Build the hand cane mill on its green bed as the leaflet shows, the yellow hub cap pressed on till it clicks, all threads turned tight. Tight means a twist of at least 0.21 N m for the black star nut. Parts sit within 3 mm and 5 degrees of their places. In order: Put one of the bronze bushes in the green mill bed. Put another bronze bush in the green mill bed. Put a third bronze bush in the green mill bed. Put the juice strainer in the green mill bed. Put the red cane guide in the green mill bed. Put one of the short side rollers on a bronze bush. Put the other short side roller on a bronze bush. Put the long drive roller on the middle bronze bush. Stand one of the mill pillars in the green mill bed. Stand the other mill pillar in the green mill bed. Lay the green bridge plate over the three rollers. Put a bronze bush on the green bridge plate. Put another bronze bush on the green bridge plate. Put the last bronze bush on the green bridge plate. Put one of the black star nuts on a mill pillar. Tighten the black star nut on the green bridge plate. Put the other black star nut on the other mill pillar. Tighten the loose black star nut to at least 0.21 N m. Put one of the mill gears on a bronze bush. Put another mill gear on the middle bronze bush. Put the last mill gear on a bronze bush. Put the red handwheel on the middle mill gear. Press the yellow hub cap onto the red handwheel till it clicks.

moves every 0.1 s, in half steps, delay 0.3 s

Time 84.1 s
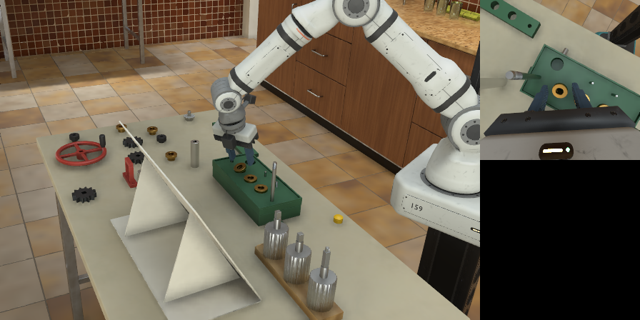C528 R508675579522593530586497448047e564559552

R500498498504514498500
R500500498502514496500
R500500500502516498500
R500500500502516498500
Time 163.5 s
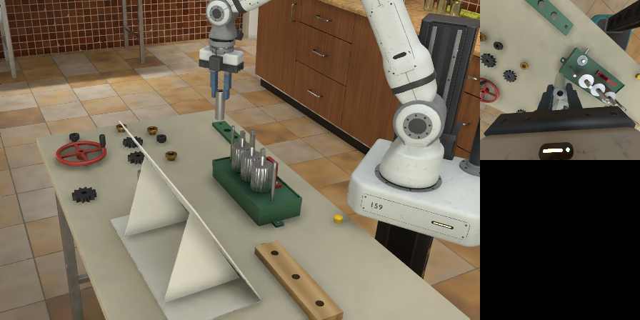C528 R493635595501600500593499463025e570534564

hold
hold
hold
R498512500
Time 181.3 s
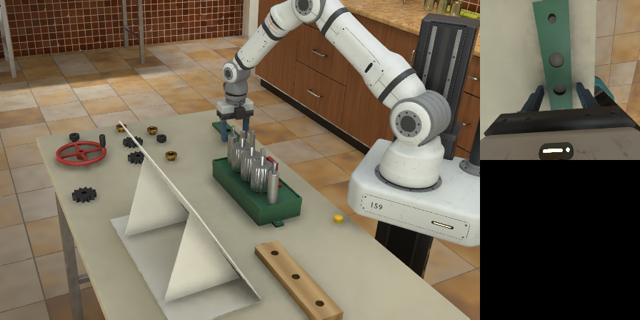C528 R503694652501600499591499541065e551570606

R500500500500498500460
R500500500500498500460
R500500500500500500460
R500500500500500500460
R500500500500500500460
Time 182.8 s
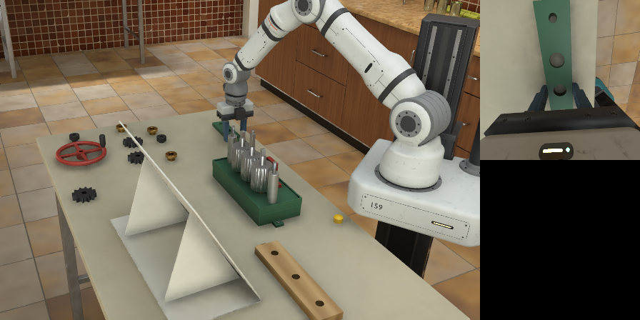C528 R503695652501600500591499542048e550571606

R506400456
R506396440
R508406428
R511414421500498500500
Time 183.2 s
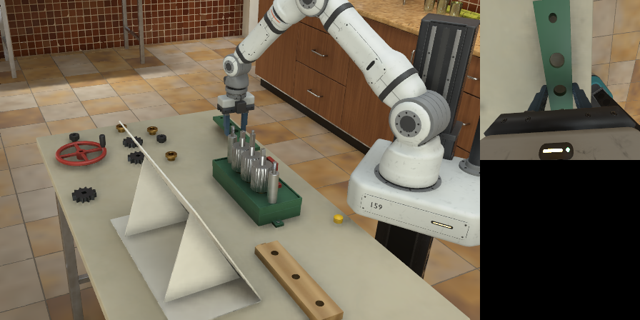C528 R503685649501600499591499542048e552566603

R511416417
R511416415
R511418415
R511418415500498500500
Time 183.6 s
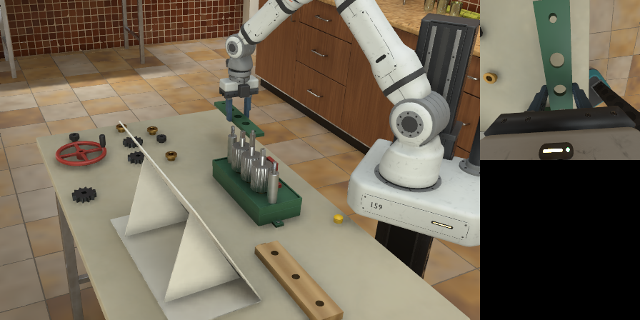C528 R505667634501600500591499542048e560550590

R511418415
R511420415
R511424415498498500500
R512444413
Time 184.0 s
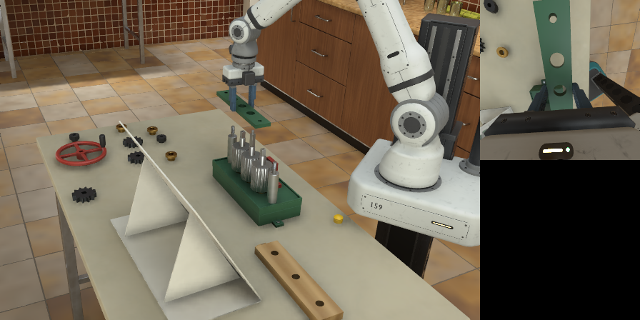C528 R507651616501600500590499543048e569538576

R512468407
R514486397500498500500
R515492391
R515498389500498500500
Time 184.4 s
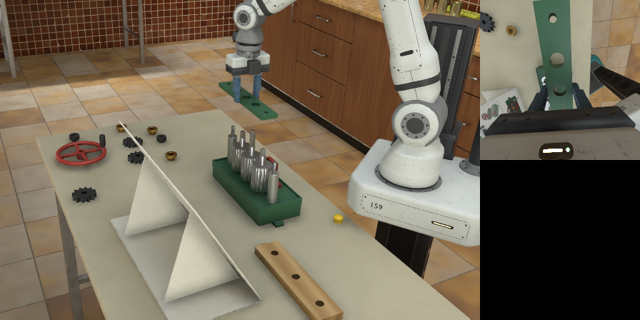C528 R510638598501600500590499544048e579531564

R514506397
R509510420
R507508446498498500500
R503502474
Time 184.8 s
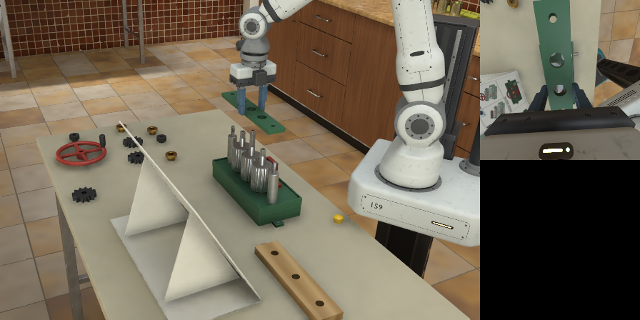C528 R513639575501600501589499545048e586527555

R501496492
hold
hold
R500508500
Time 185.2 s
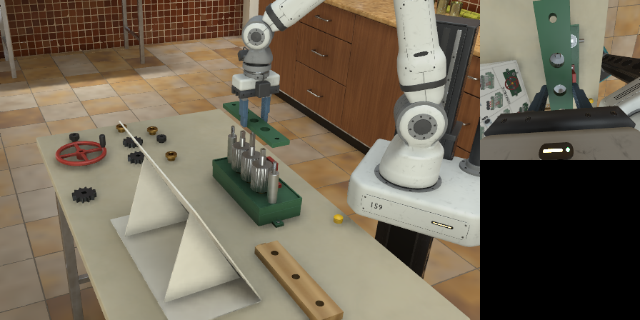C528 R514641565501600500589499545048e587527552

R500524500
R500538500
R500540500
R502534500
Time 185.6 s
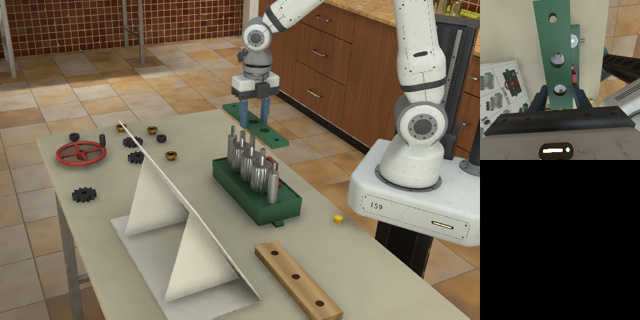C528 R514643565501600500589499545048e587527552

R502526500
R500516500
R500510500
hold
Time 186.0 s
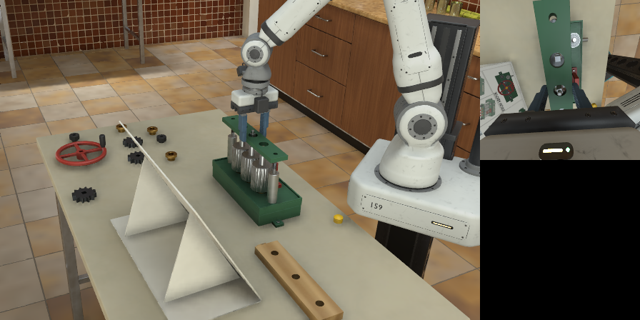C528 R514652565501600500589499545048e581529553

hold
hold
hold
R502506500
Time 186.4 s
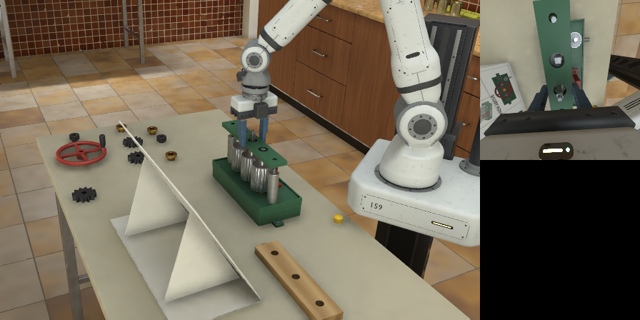C528 R514655565501600500589499545048e578530554

R502516498
R500518498
R500514500
R500512500
R500514500
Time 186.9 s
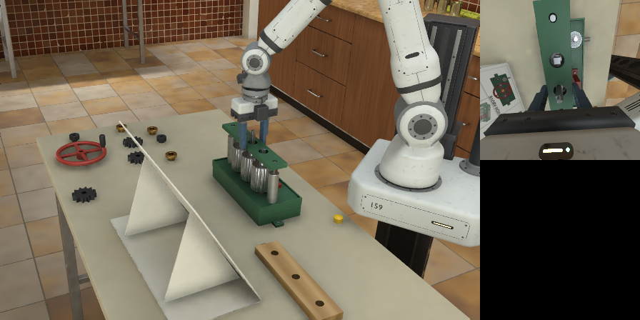C528 R514657565501600500589499545048e576530554

R500506500
hold
hold
R500502500502500500510
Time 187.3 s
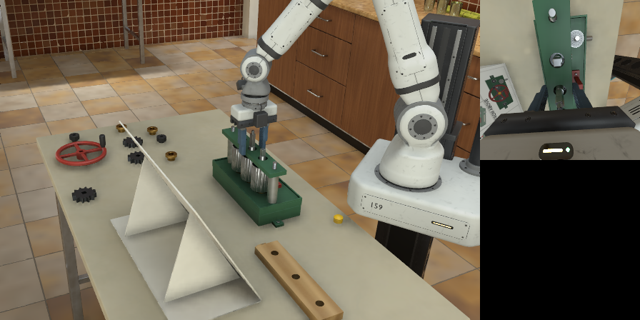C528 R514661565502600500589499545048e573532554

R500502500502500500508
hold
hold
hold
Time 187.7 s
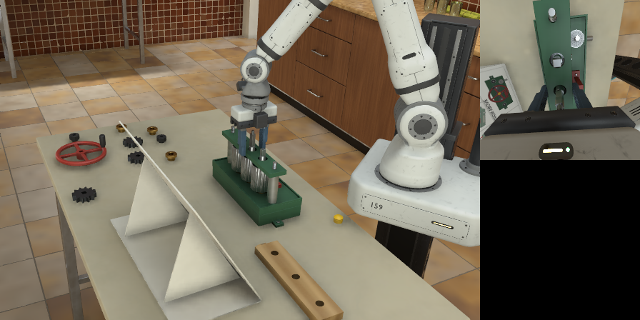C528 R514661565501600500589499545052e573532554

hold
R500500500
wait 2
R500484500
R500462500
R498432502
